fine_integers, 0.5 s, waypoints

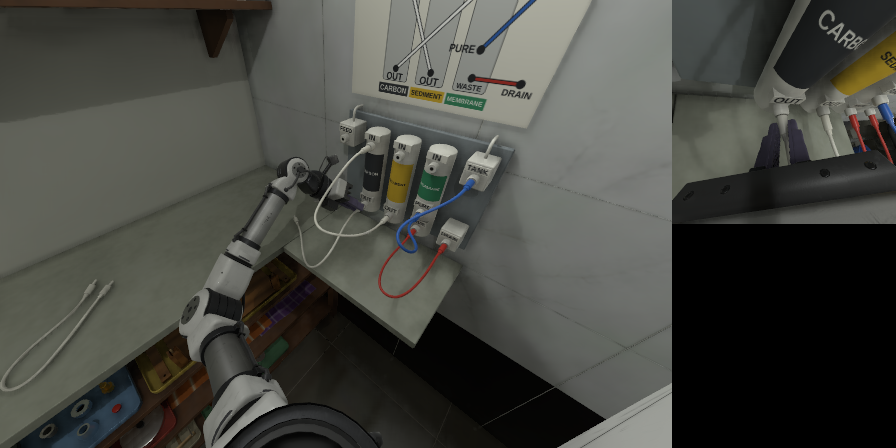R 780 -270 117, -7 -78 -62, -69 -41 59, 13. Base. Head -19 41. Camera 249 -25 554, 72 -24 -66, -32 -95 0
77959,-27045,11707,20827,-8832,3367,1269,0,0,0,-3238,7159

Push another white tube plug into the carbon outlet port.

78106,-27276,11624,20847,-8864,3285,6,40,-54,-22,-3256,7174
